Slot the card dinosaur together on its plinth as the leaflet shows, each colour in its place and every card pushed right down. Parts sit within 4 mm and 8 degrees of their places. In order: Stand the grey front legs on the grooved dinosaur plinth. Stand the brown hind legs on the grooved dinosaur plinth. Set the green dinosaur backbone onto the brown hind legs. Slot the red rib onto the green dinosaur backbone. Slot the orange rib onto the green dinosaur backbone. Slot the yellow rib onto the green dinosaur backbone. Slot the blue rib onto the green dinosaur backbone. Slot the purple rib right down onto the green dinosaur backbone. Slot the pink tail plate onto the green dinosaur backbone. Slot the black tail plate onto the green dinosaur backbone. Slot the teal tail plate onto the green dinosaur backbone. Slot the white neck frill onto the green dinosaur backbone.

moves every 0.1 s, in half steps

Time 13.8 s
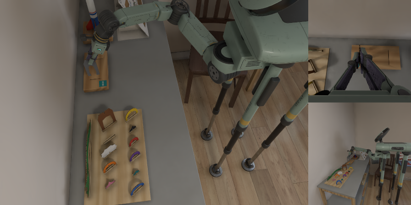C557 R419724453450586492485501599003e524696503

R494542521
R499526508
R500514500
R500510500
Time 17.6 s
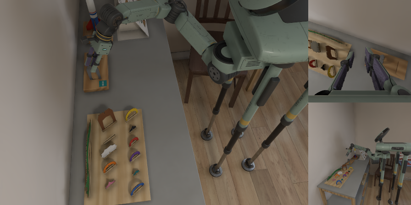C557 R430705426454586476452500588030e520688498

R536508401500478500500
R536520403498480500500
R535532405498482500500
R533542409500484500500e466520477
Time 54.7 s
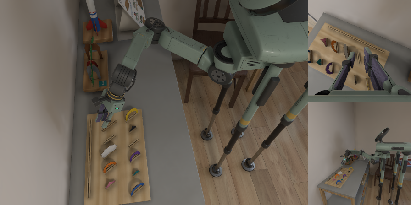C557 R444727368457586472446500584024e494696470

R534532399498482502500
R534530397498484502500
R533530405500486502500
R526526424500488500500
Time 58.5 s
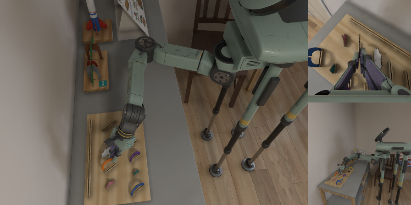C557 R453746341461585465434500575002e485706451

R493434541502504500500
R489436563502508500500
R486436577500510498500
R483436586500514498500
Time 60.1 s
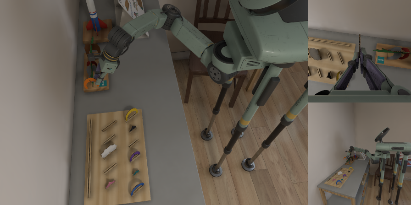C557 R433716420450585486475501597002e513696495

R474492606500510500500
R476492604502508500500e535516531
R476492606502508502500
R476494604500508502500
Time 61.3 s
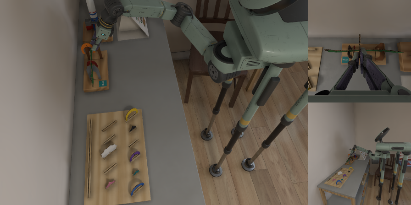C557 R423716469448585492487501599002e529702507

R500510498
hold
hold
hold
R502514500
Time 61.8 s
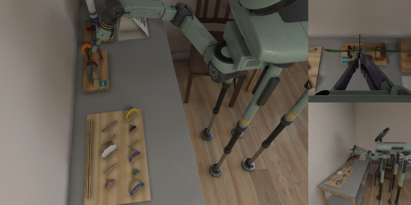C557 R423717468448585493487500599002e530703508

R502530502
R502548502
R500556500
R500548498
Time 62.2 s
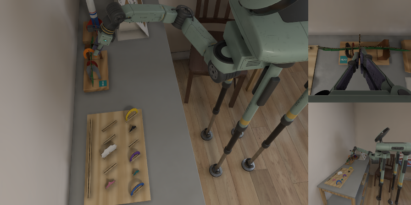C557 R423726469448585493487500599002e531708509

R500536498
R500520500
R500516500
R500512502
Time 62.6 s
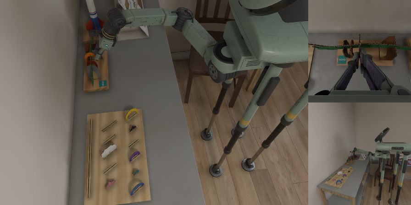C557 R423732468448585492487501599002e532711509

R500512502
R502510500
R500512500
R500512500
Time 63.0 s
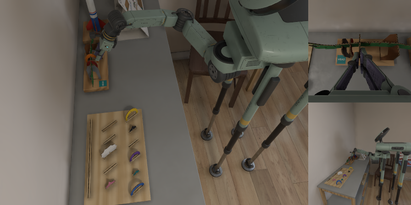C557 R423734468448585493487500599002e532713510

R500514500
R500516500
R500514500
R500508500
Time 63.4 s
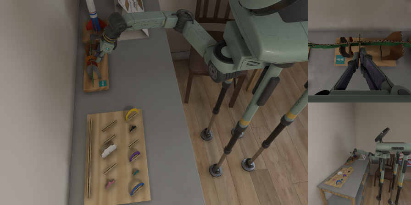C557 R423737469448585492487501599002e533714510

hold
hold
R500502500500500498510
R500502500500500498504
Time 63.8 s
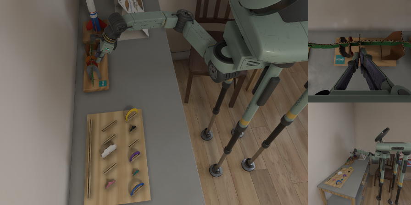C557 R423738469448585492487501599005e533714510

hold
hold
hold
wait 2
R500486500
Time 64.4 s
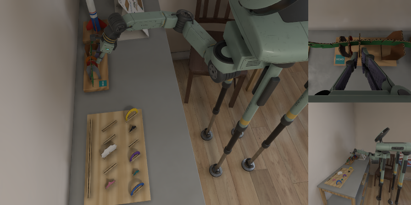C557 R423738469448585492487501599010e533714510

R500472500
R500454500
R500442500e492474495
R500428500e487464491
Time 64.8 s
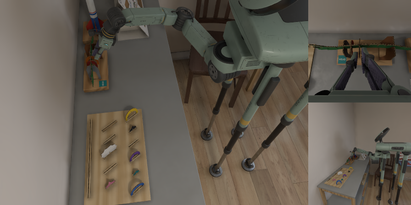C557 R423729469448585492487501599010e531710509

R500422496500500500514e489458491
R507424481502490500500e487460489
R517434465502480498500
R532444443502472496500
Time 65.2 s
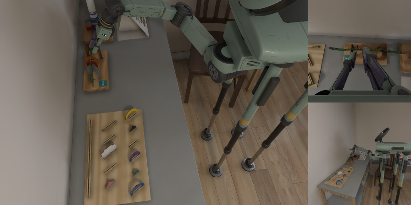C557 R425713465449586489480500598023e529702507

R544456426502468496500
R558478417500470498500
R563498415500472498500
R566516419500476498500
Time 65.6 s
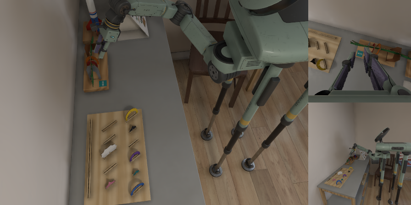C557 R436707448454587480459500591024e528699506

R568528418500480498500
R566536423500482498500
R564542425500484498500
R564546427498484498500
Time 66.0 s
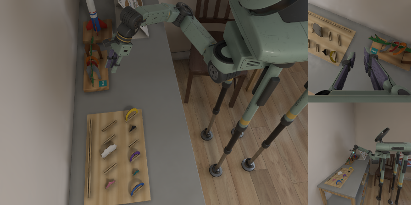C557 R450714431458587475447499585024e529703507

R564548427498486498500
R562552427500486500500e488528495
R559554429500486500500
R559558431500488498500
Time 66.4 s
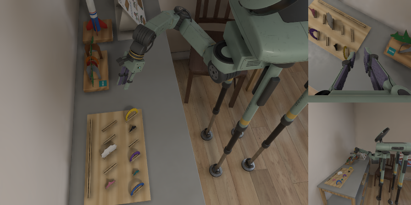C557 R463725416460587470439499579024e527708507

R555556437500490498500
R544550450498492500500
R528540468498494500500
R515530483
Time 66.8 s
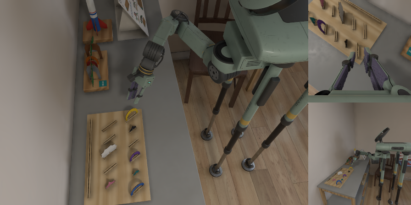C557 R473736405462587468434499575024e525712505

R506524494
R500516500
R500510502
hold
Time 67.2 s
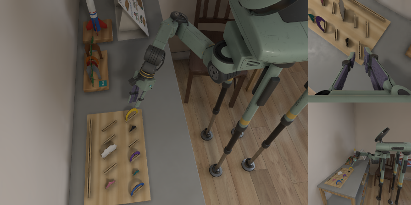C557 R473739404463587467434500575024e525714505

hold
hold
R498512500
R500526500
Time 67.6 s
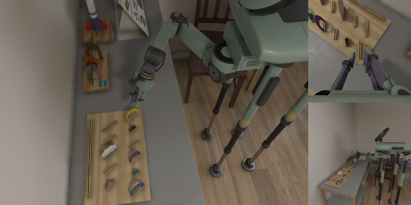C557 R473741404463587467434500575024e525714506

R500544500
R500556500
R502558500
R502552500
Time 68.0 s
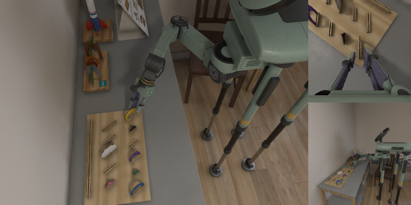C557 R474752404463587467434500575024e527721506

R500538500
R500524500
R500512500
hold
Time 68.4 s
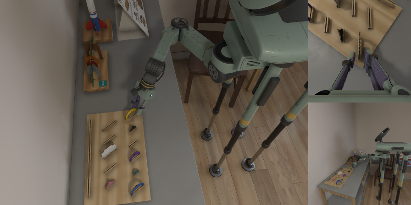C557 R473757404463587467434500575024e528724507

hold
R500498500500500500476
hold
hold
hold
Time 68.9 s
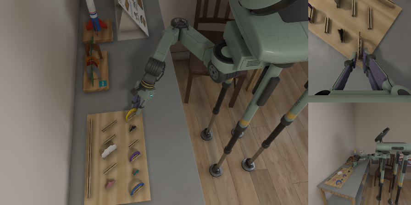C557 R473757404463587467434500575011e528724507

hold
hold
hold
hold
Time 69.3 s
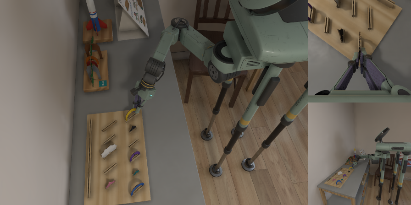C557 R473757404463587467434500575002e528724507

hold
hold
R500488500
R500472500
R500452500
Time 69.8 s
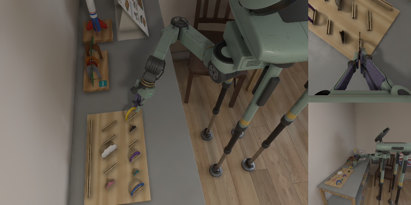C557 R473753404463587467434500575002e527722507

R498434502
R493418509502502500500
R485406517500506498500
R472410532500510498500
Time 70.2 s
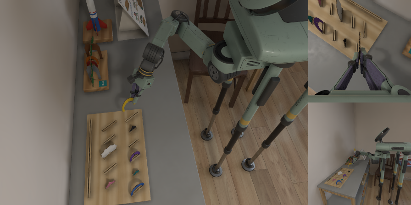C557 R471735407462587468436500577002e526712506

R460416547500516500500e506464504
R451428560500520500500
R445438565500522500500
R439442569500522500500
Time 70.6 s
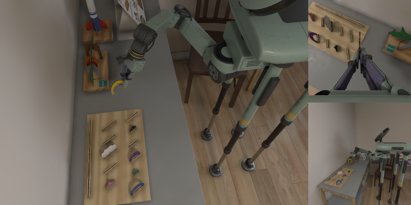C557 R461720420459587474448501585002e527705507

R437446571502522500500
R438450573502522500500
R438452573500524502500
R436454577500524502500
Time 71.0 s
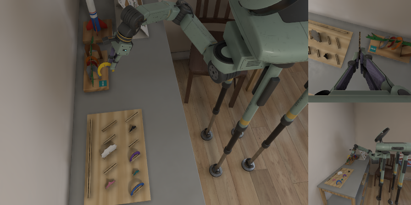C557 R448709435455587481462501593002e529698506

R438458577502520502500
R438466579502520502500
R438474583500520502500
R439488587500518502500
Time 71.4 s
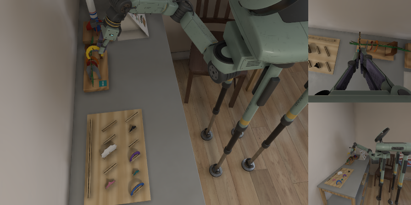C557 R435702453453587487476501597002e528694505

R441504589500516502500
R447526587500514502500
R454542582500512502500
R467550561502510502500
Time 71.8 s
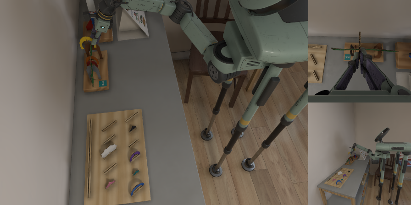C557 R424708471452587492485501599002e528696505

R477552544502506502500
R489540519
R498526506
R500516498
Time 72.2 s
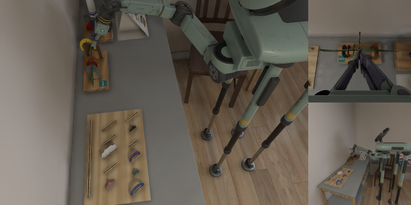C557 R422715474451587493487500599002e529700507

R500510500
R500506500e498510500
hold
hold
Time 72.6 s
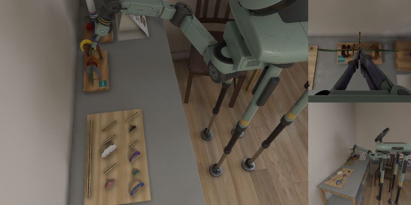C557 R422717475451587493487500599002e529702507

hold
R502514500
R504532500
R502552500
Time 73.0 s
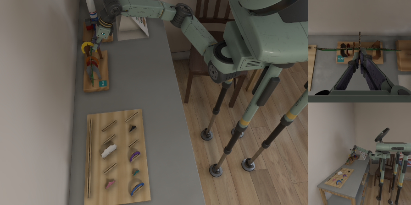C557 R422721474451587493487500599002e530704508

R500558502
R500552502
R500540500
R500524498
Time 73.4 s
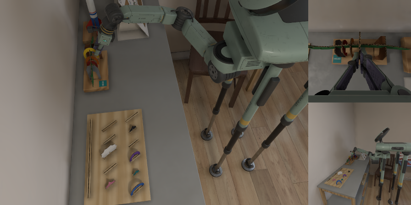C557 R422731474451587493487500599002e531710509

R502516500
R500512502
R500512500
R500512500
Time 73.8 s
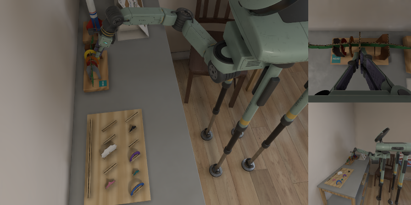C557 R422734474451587493487500599002e532712509

R500512500
R500512500
R500514500
R500516500
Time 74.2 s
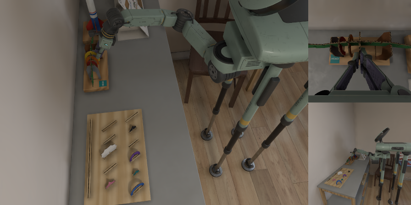C557 R422737475451587493487500599002e532713510

R500516500
hold
hold
hold
hold
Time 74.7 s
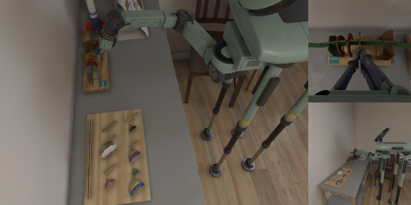C557 R422738474451587493487500599002e533714510

R500502500500500500510
R500502500500500500504
hold
hold
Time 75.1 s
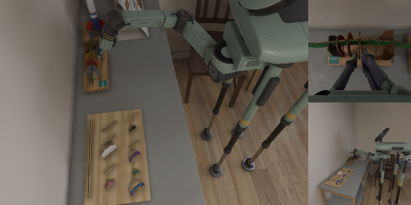C557 R422739474451587493487500599010e533714510

hold
hold
R500486500
R500472500
R500452500
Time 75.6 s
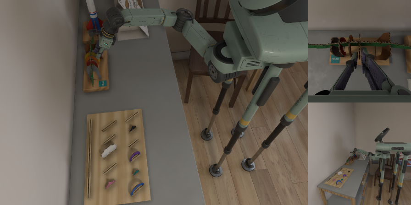C557 R423734475451587493487500599010e532713510

R500438500
R500424500
R502422496500500500514
R505448482
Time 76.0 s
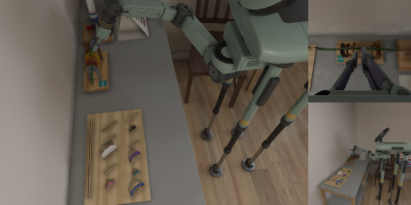C557 R423721474451587493487500599010e530704508

R511478465
R523496440
R532500417500498500500e494500496
R537502405e487500493
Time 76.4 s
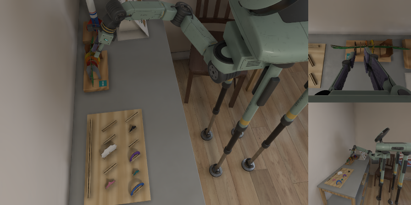C557 R428718460450586493486500599024e529702507

R536504401
R538504397500498500500
R538506399500496498500
R536506399500496498500
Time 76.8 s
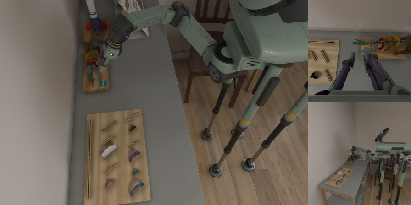C557 R436719438451587492484500599024e525699504

R536506399500496500500
R536506401498496500500
R536504399498494498500
R534504401500494498500
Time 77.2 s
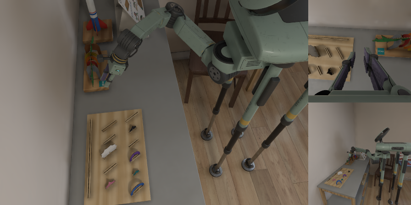C557 R444720416451587491481500598024e517695498

R536506397500494500500e450486450
R534506399500492500500
R536508395500486498500
R534508397500480498500
